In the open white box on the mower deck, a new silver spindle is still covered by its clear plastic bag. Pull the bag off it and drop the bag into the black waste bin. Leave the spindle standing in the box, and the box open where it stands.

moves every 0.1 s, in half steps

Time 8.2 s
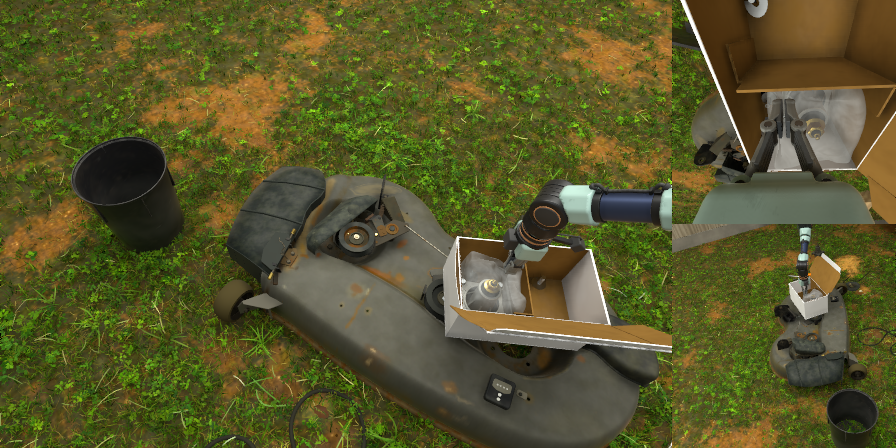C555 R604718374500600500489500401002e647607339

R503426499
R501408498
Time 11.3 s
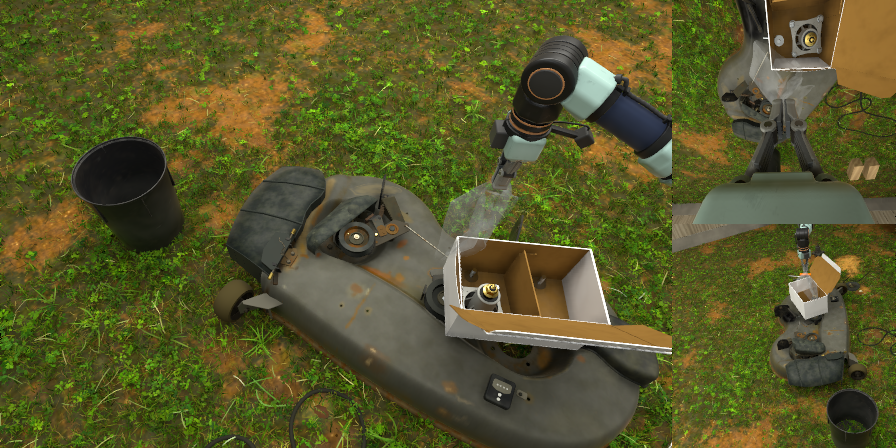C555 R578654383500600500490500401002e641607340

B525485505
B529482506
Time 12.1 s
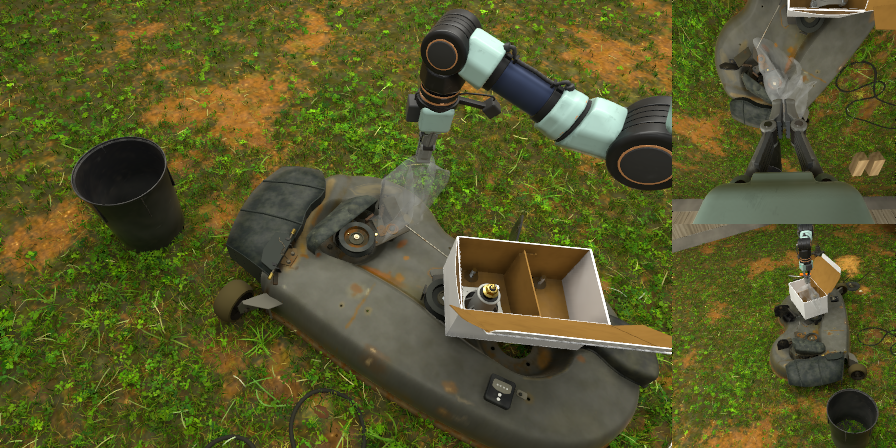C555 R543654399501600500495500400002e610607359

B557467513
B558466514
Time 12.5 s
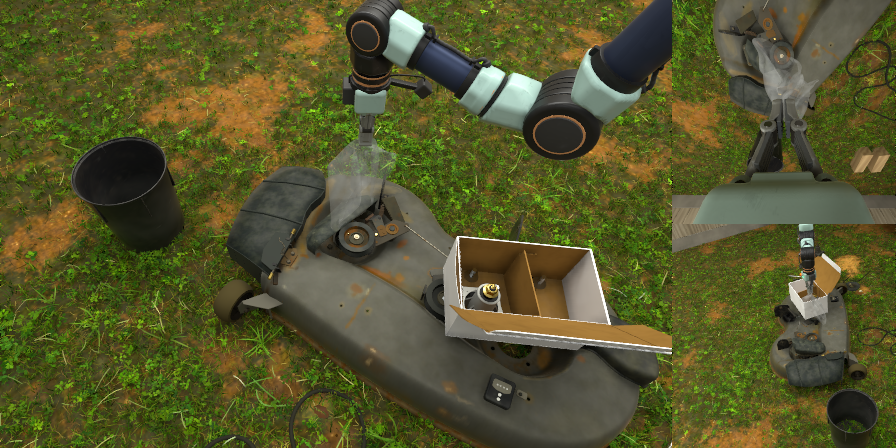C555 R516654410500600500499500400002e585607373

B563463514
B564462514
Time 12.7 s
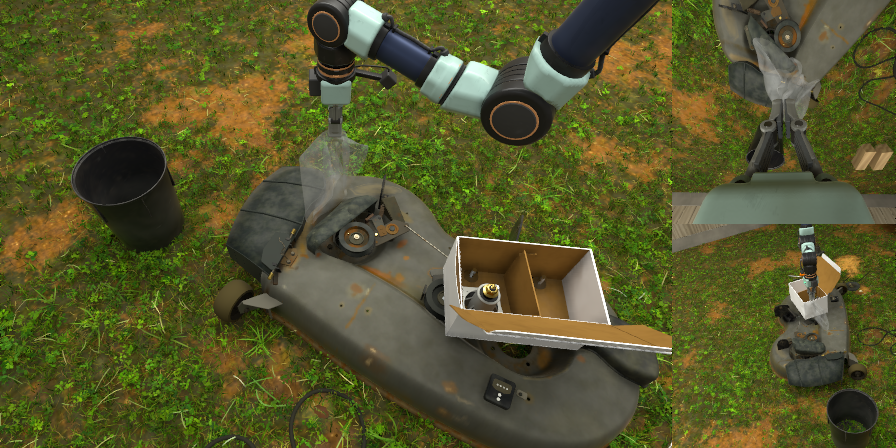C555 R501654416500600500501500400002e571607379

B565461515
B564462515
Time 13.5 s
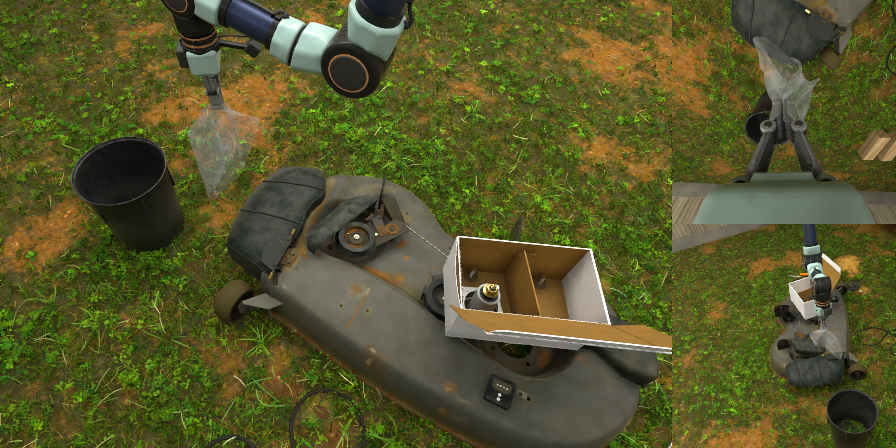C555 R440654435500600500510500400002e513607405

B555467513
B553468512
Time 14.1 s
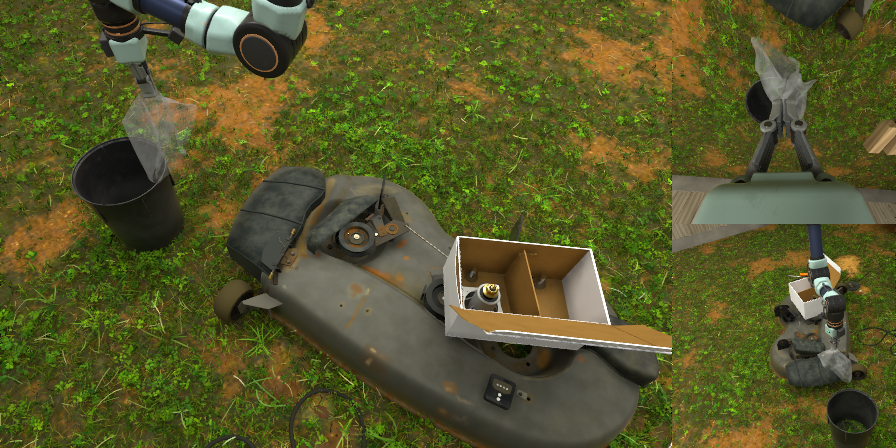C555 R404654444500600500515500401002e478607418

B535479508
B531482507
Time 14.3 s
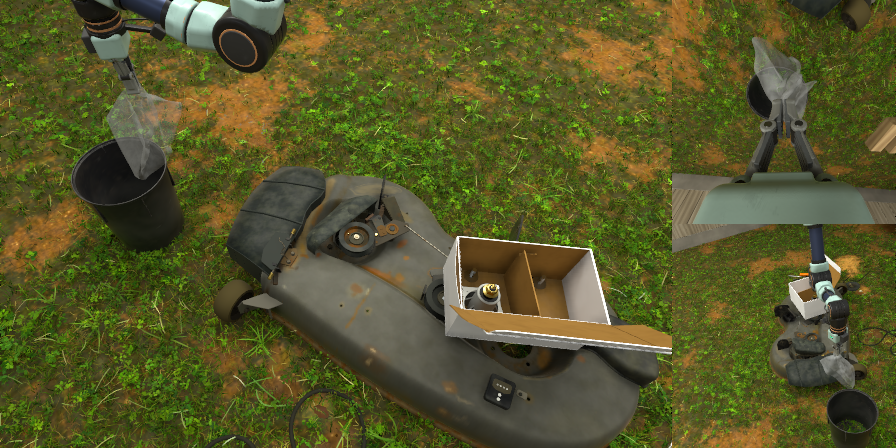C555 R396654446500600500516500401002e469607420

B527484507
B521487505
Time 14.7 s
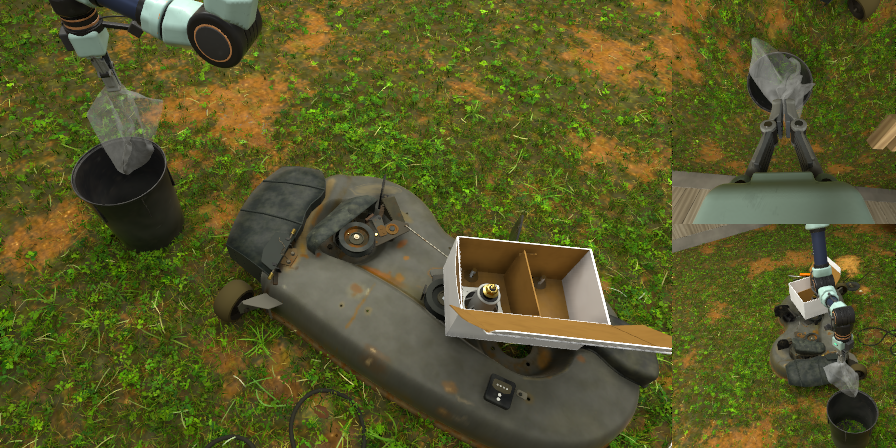C555 R386654447500600500517500401002e458607423

B507496502
hold
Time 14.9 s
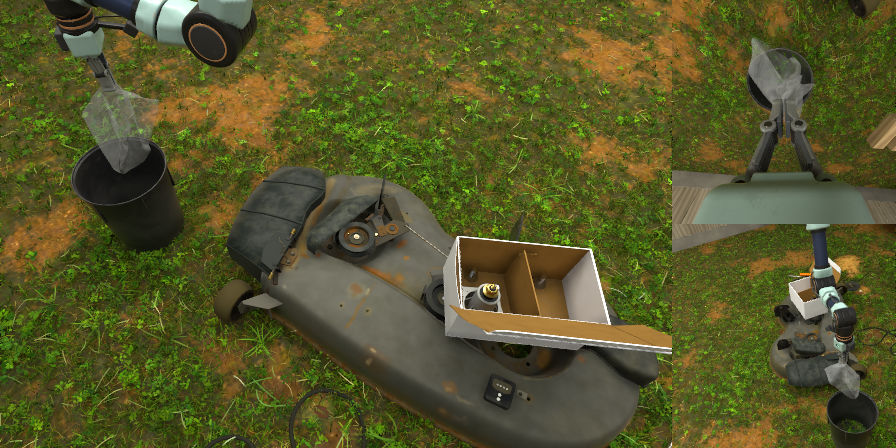C555 R384654448500600500517500402002e456607424

hold
hold
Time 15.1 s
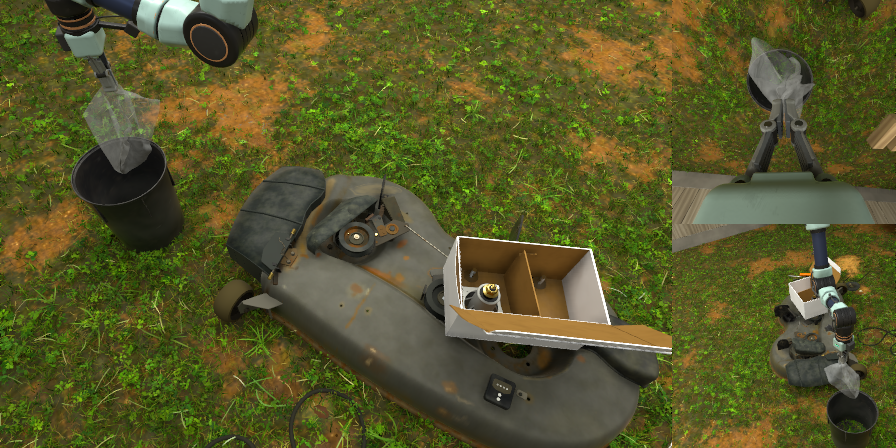C555 R385654447500600500517500402002e456607424

hold
hold
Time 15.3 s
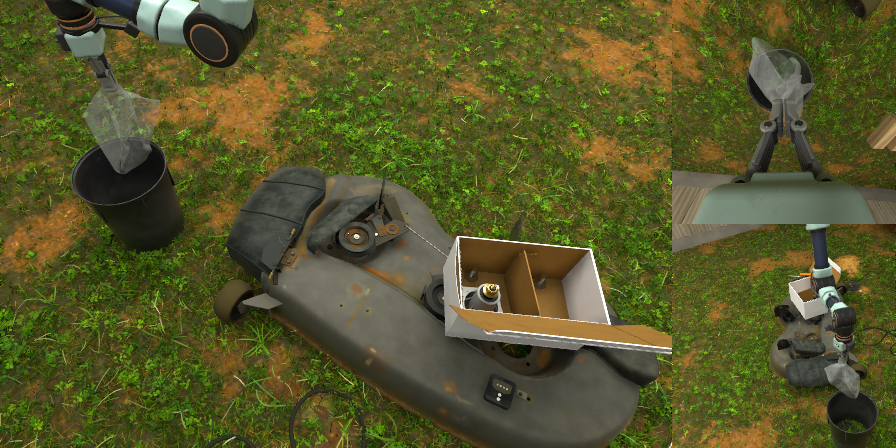C555 R385654447500600500517500402002e457607424

hold
hold
R474520506501500503500
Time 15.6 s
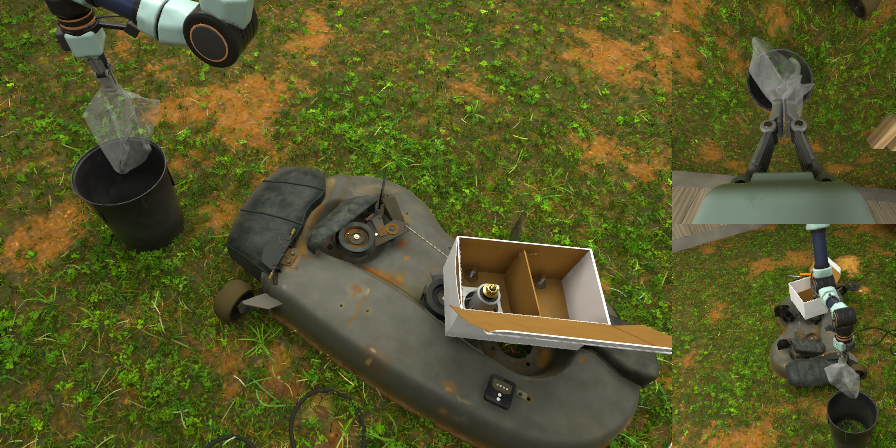C555 R385654447500600500517500402002e457607424

R450542512502500505500
R442562515501500507500
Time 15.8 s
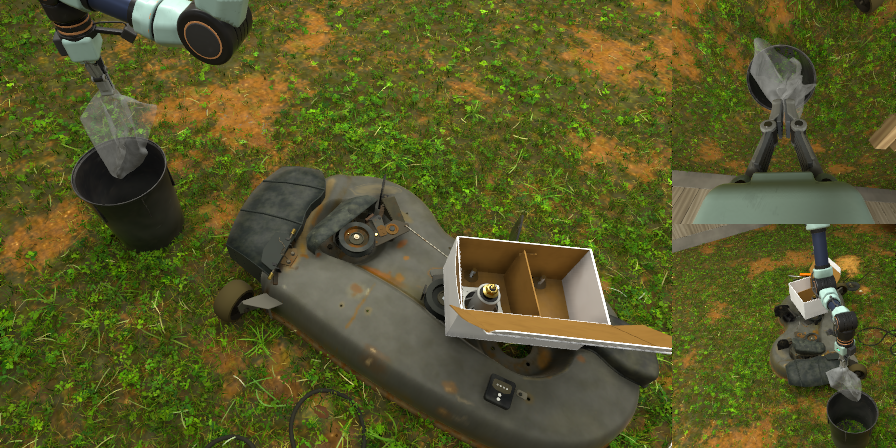C555 R380658449500600501517501402002e453606425

R452578512502500510500
R471592507504500512500
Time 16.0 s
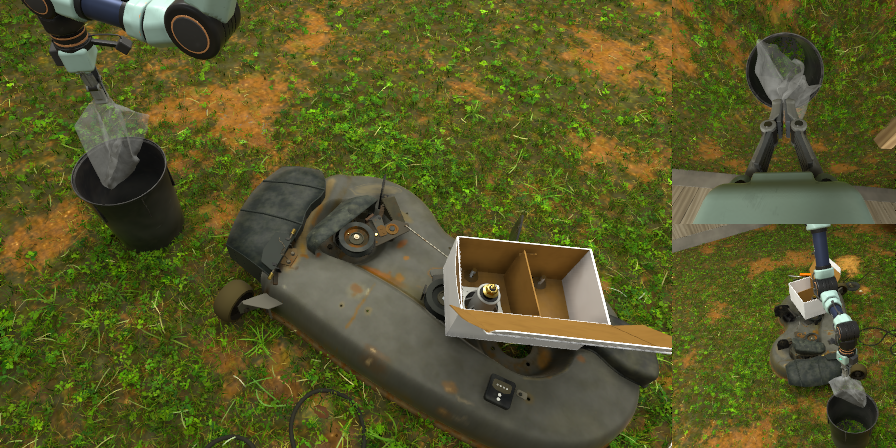C555 R374667450497600501517501402002e449605426

R481596503504500512500
R491602501502500512500
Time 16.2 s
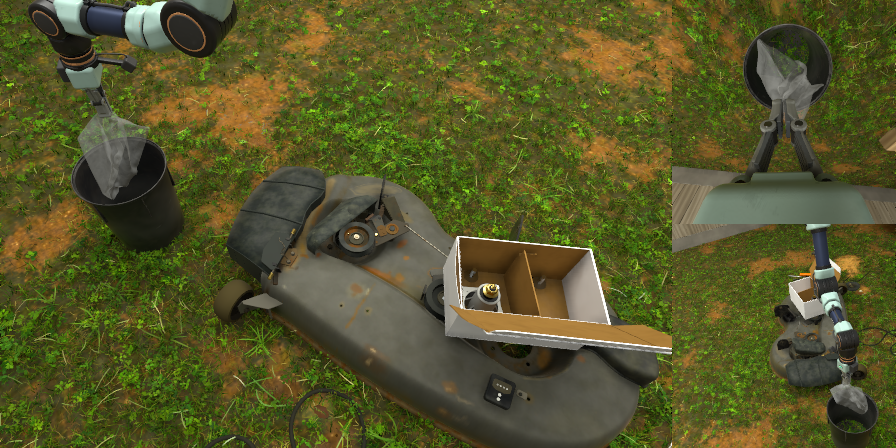C555 R372677451494600502517503402002e447604427

R495598502502500512500
R499602502502500510500
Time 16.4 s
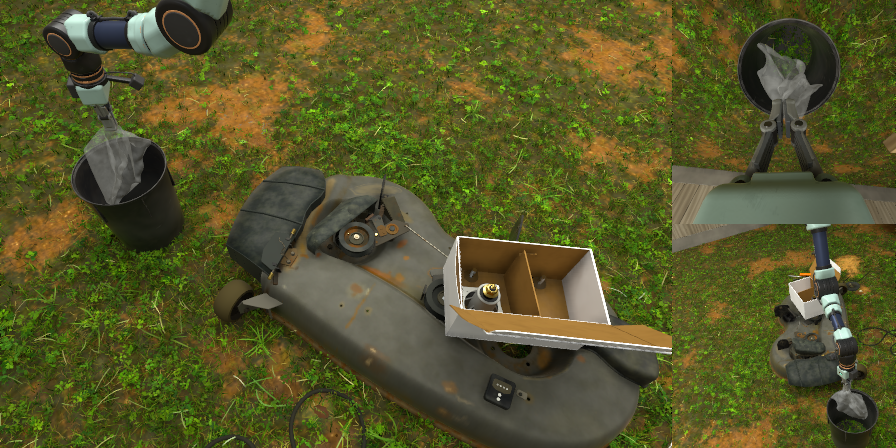C555 R372688451491600502517504402002e445603428

R500598500503500508500
R498580499
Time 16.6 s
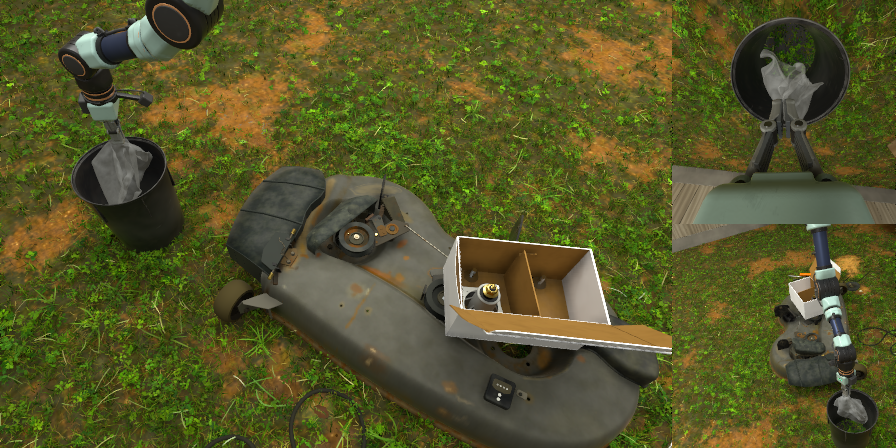C555 R372699451488599503517505402002e441601429

R497556501502500505500
R500530500501500503500
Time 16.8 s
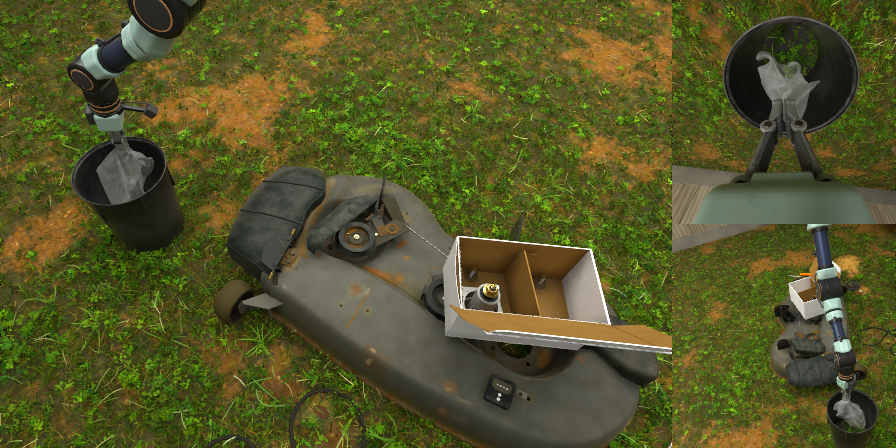C555 R372705451487599503517506402002e434597431

hold
hold
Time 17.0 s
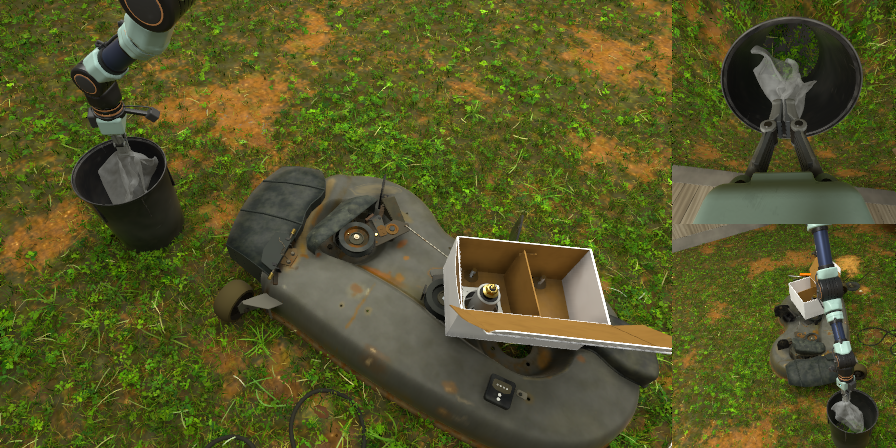C555 R372707451486599504517506402002e432596432

hold
hold
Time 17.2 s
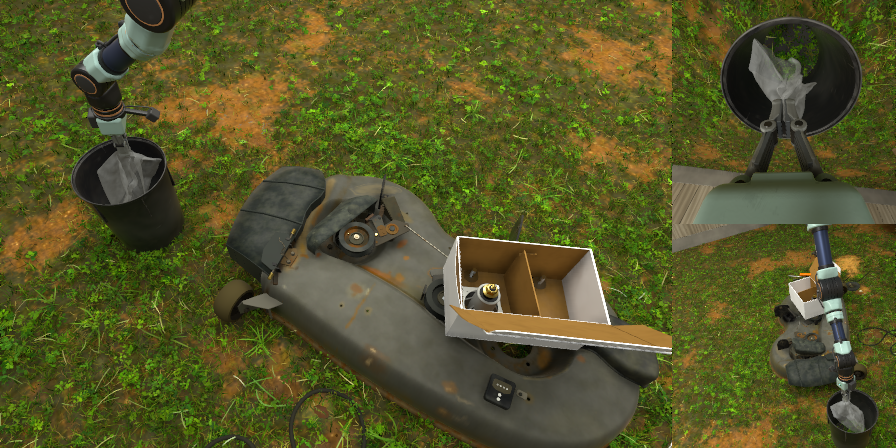C555 R372707451487599504517506402002e433596432

hold
hold
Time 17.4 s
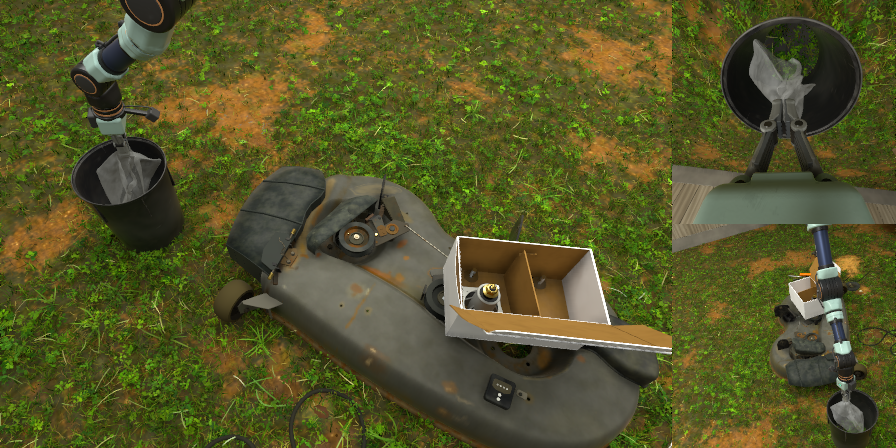C555 R372707451487599504517506402002e433596432

hold
hold
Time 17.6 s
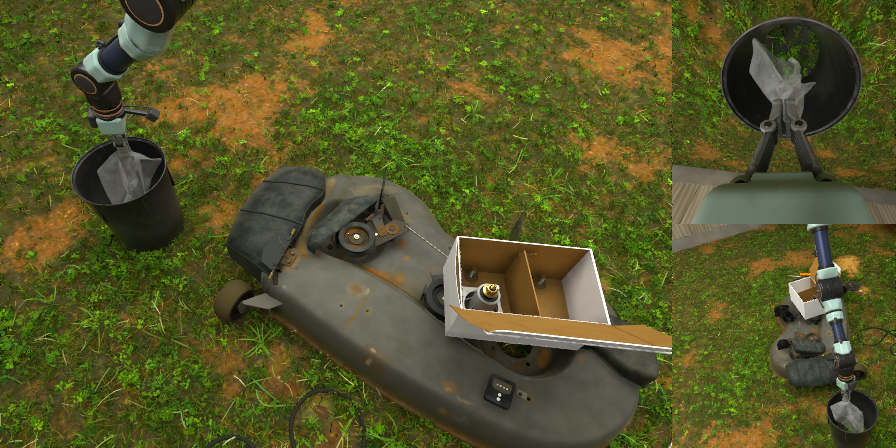C555 R372706451487599504517506402002e433596432

hold
hold
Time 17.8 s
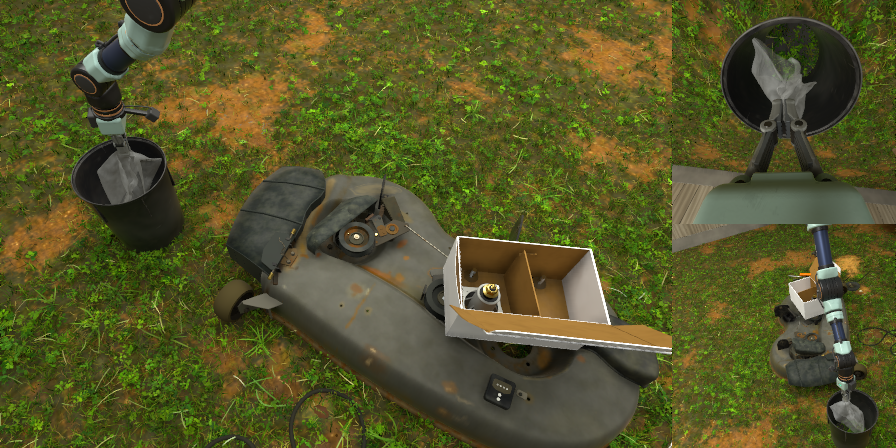C555 R372706451487599504517506402002e433596432

hold
R500500500500500500540
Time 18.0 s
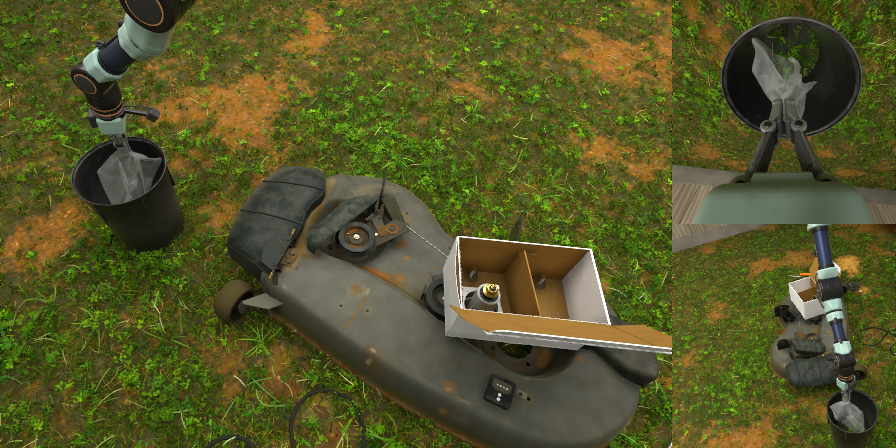C555 R372706451487599504517506402002e433596432

R500500500500500500540
R500500500500500500540
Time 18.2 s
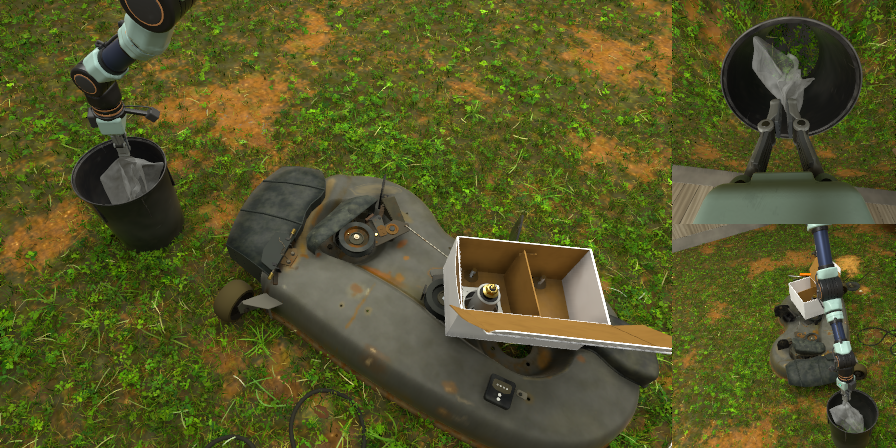C555 R372706451487599504517506402012e433596432

R500500500500500500534
hold
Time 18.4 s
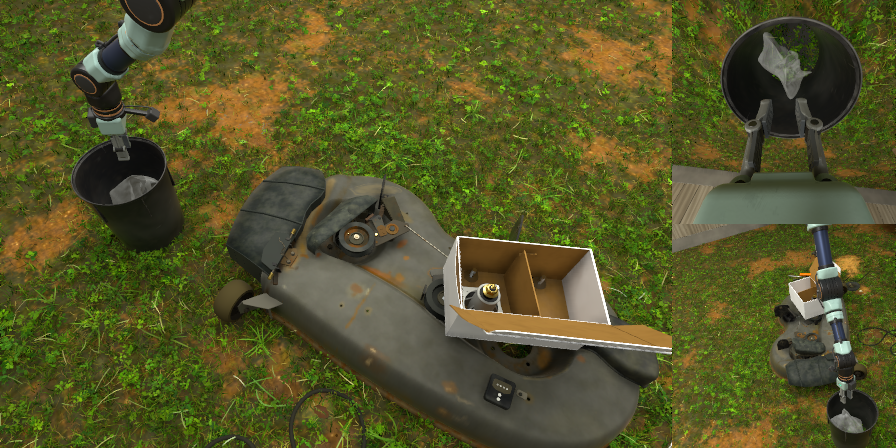C555 R372706451487599504517506402038e433596432

hold
R500490500501500498540
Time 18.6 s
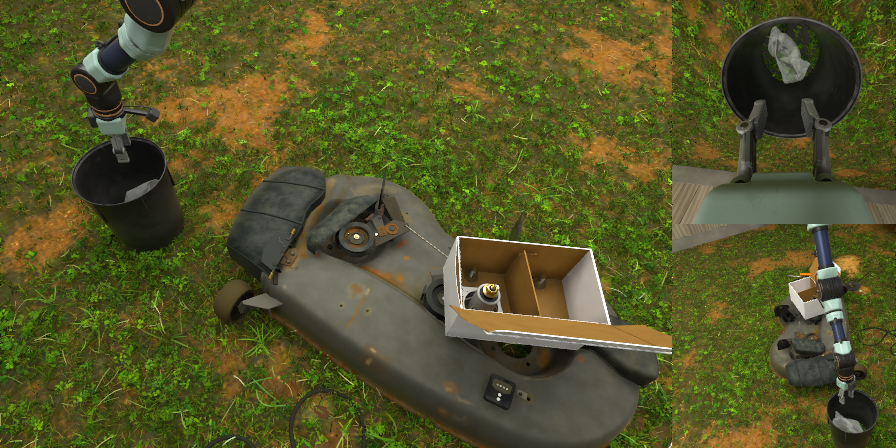C555 R372706451487599504517506402045e433596432

R503466499498500495540
R510440498498500490540
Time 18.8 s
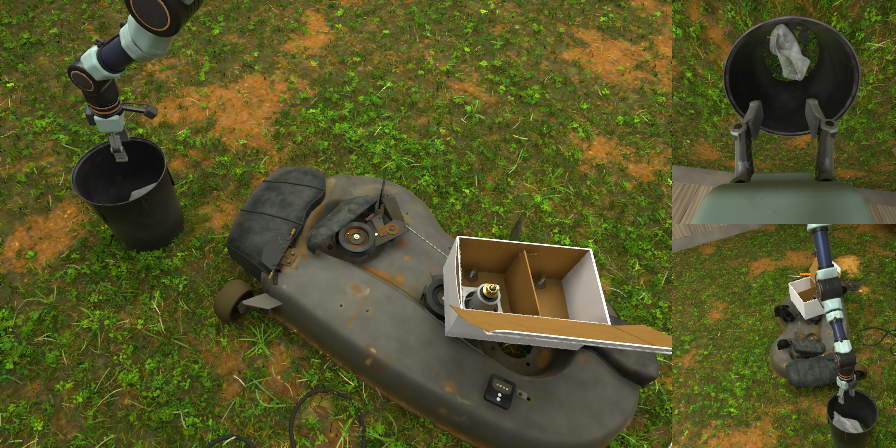C555 R372703451488599503517505402062e436599430

R514418497496500488534
R513412495497500486500
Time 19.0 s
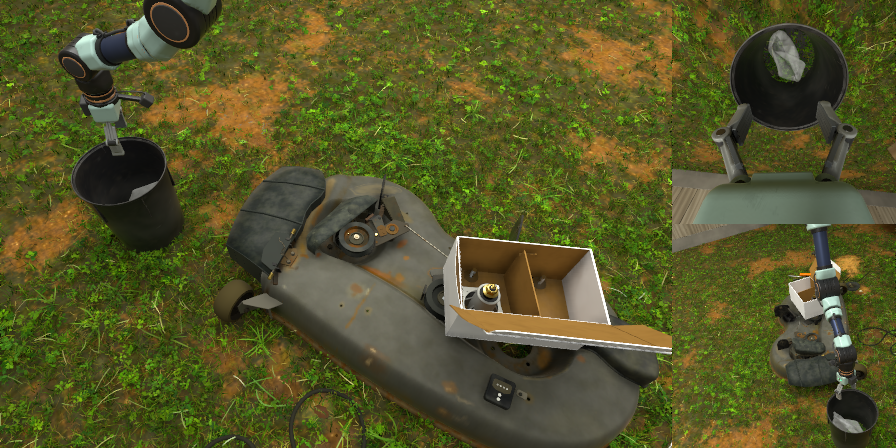C555 R373695450492600502517504402088e443602428

R510420496495500485500
R508436497496500488500
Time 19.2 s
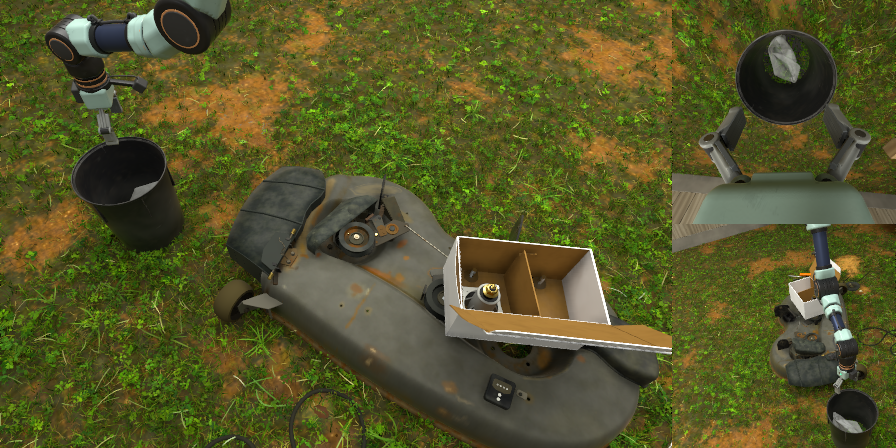C555 R375686450497600501517502402096e446603427

R504468500
hold
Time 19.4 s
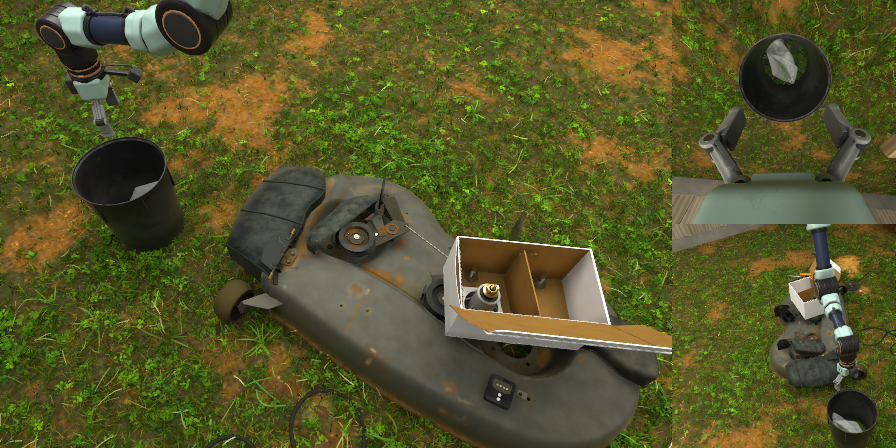C555 R375681450499600501517501402096e446604427

R501502498499500497500
R500500500
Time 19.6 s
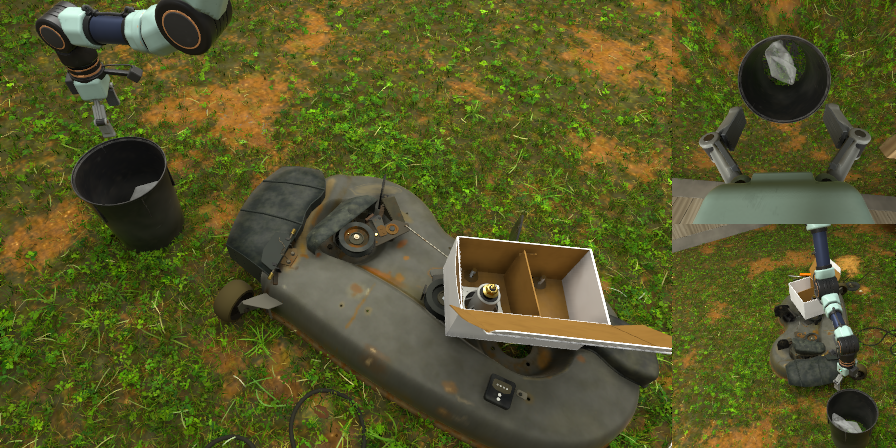C555 R375682450500600500517500402096e446603427

hold
hold
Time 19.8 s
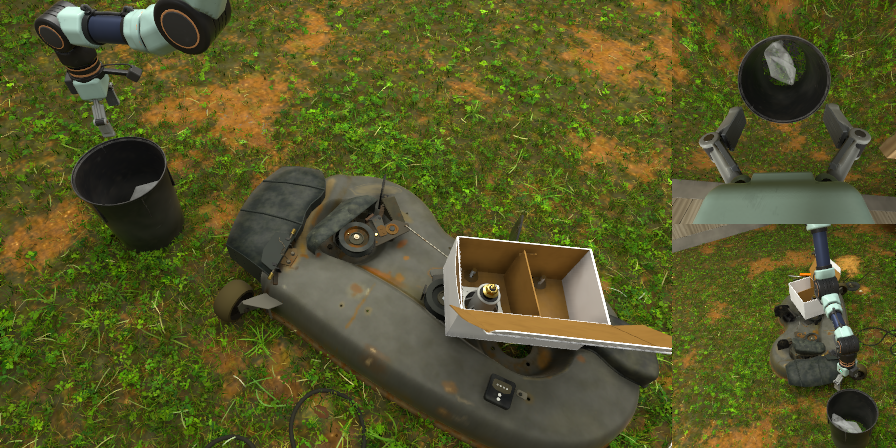C555 R375681450500600500517500402096e445603427

hold
hold
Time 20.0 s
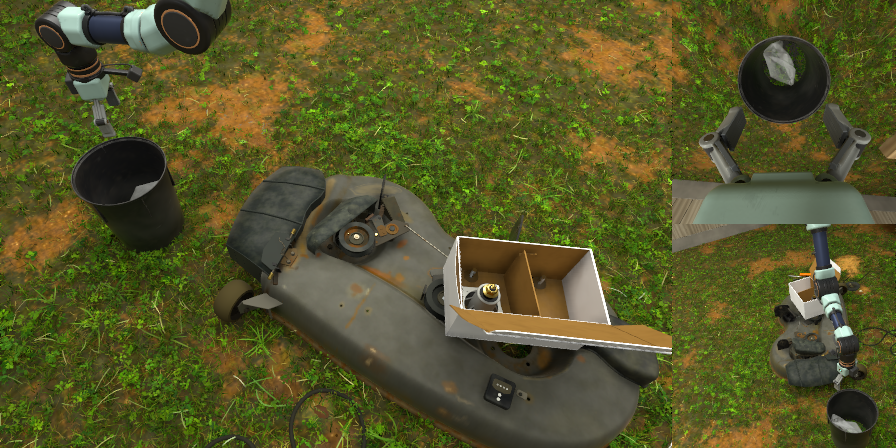C555 R375681450500600500517500402096e445603427

hold
hold
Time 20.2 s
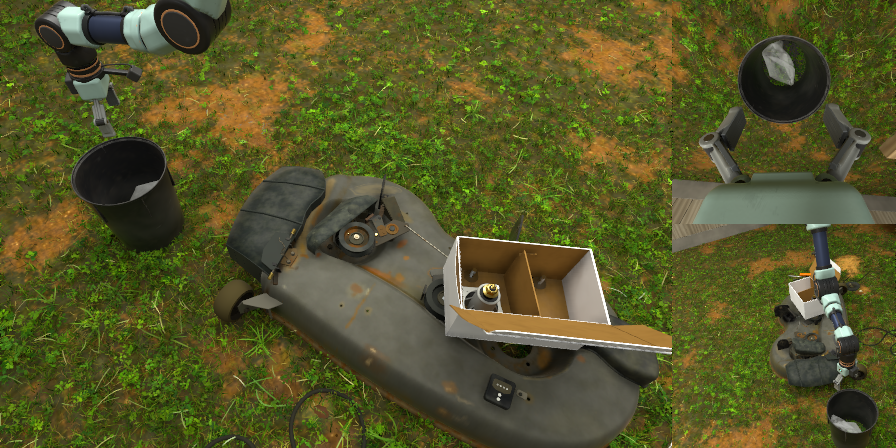C555 R375681450500600500517500402096e445603427

hold
hold
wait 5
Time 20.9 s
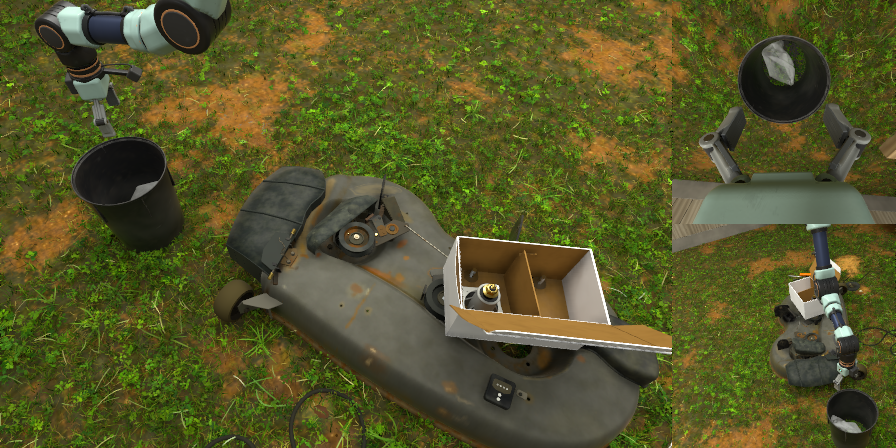C555 R375681450500600500517500402096e445603427

hold
hold
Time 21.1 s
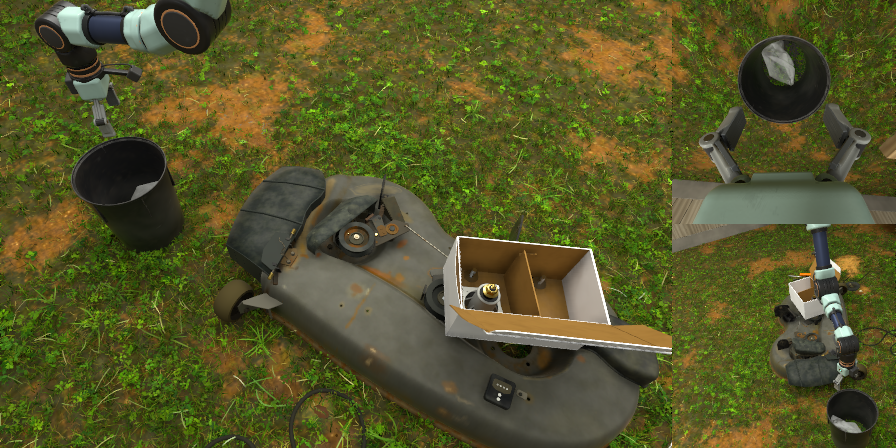C555 R375681450500600500517500402096e445603427

hold
hold
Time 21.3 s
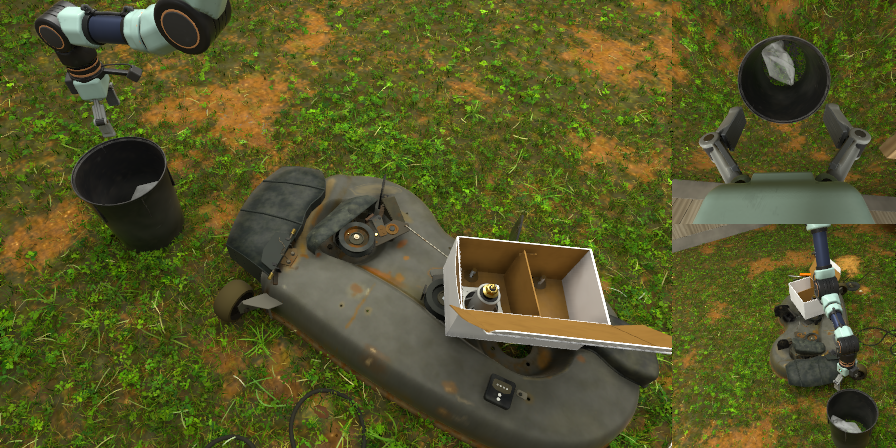C555 R375681450500600500517500402096e445603427

hold
hold
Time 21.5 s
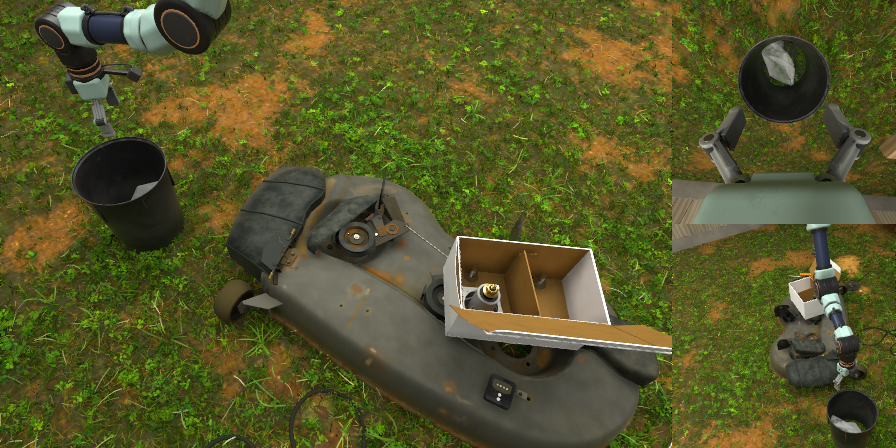C555 R375681450500600500517500402096e445603427

hold
hold
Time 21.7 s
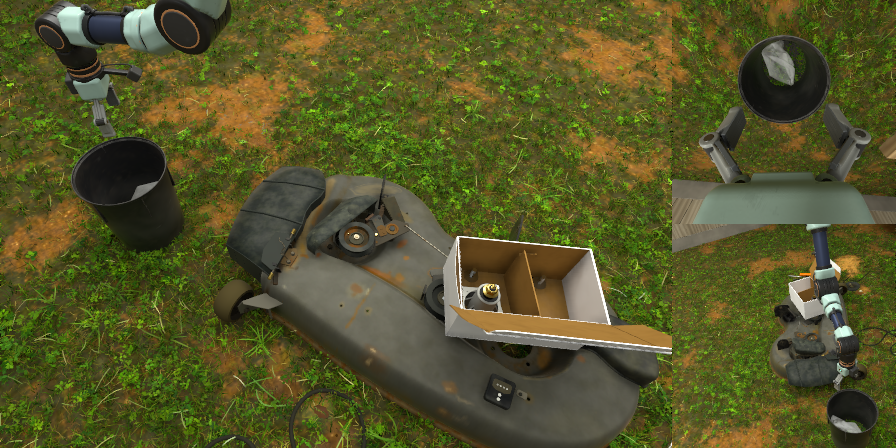C555 R375681450500600500517500402096e445603427

done
